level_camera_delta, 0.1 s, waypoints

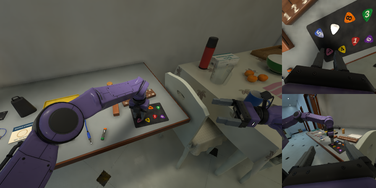R 317 389 338, -97 8 25, 25 1 97, 94. L -9 554 436, 0 100 0, 95 1 -32, 32. Camera 590, 0 66 75, 100 0 0

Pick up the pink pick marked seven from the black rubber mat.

R500500500 L500509498500503500500
